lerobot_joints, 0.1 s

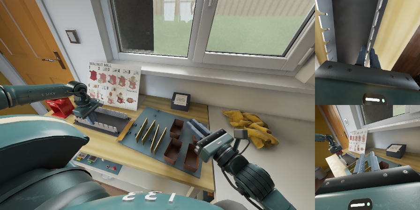R joints 29 29 -58 123 -163 22 -155, 409 81 1006, 49 87 -1, 87 -49 -1, 16. L joints 72 100 -93 97 -89 69 -80, 296 576 854, 0 0 -100, -97 -22 0, 14. Torso joints 385. Base. Head 31 39. Camera 103 44 1324, 67 40 -63, 51 -86 0
{"right_j1.pos": 29.3, "right_j2.pos": 29.4, "right_j3.pos": -57.9, "right_j4.pos": 123.3, "right_j5.pos": -162.7, "right_j6.pos": 21.8, "right_j7.pos": -155.4, "right_grip.pos": 15, "left_j1.pos": 71.7, "left_j2.pos": 100.0, "left_j3.pos": -92.8, "left_j4.pos": 96.8, "left_j5.pos": -89.4, "left_j6.pos": 68.9, "left_j7.pos": -80.5, "left_grip.pos": 13, "t1.pos": 385.0, "forward.pos": 0.0, "left.pos": 0.0, "turn_left.pos": 0.0, "pan.pos": 31.0, "tilt.pos": 39.0}

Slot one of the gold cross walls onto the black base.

{"right_j1.pos": 29.3, "right_j2.pos": 29.4, "right_j3.pos": -57.9, "right_j4.pos": 123.2, "right_j5.pos": -162.7, "right_j6.pos": 21.8, "right_j7.pos": -155.4, "right_grip.pos": 15, "left_j1.pos": 73.3, "left_j2.pos": 101.8, "left_j3.pos": -88.1, "left_j4.pos": 99.1, "left_j5.pos": -88.7, "left_j6.pos": 74.8, "left_j7.pos": -77.4, "left_grip.pos": 13, "t1.pos": 385.0, "forward.pos": 0.0, "left.pos": 0.0, "turn_left.pos": 0.0, "pan.pos": 30.9, "tilt.pos": 39.0}
